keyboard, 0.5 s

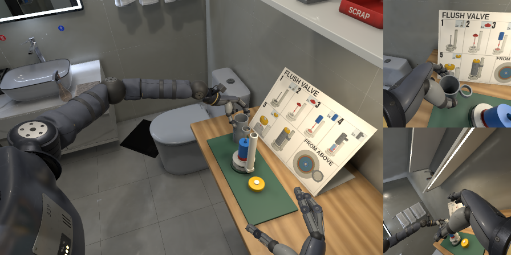R 132 470 249, -40 5 92, 82 -43 38, 96, tips 15 -12 123, 21 106 124, 4 106 125, -13 107 122, -28 104 102. L 151 694 778, 43 80 -42, -69 0 -72, 68, tips 15 -5 124, 24 -88 125, 6 -88 125, -10 -40 66, -21 -39 59. Camera 819, -5 68 73, 100 7 0

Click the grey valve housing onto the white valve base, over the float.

L> x12 thumb -1 -6 0 index 0 7 0 middle 0 7 0
